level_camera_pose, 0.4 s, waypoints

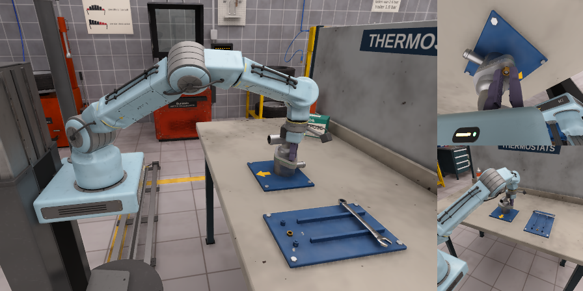R 232 342 723, 0 100 0, -49 0 -87, 12. Base. Camera 440, 0 39 92, 100 0 0
R558586431500600500451500413012 B500500500

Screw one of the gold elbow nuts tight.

R558586431500600501417501444000
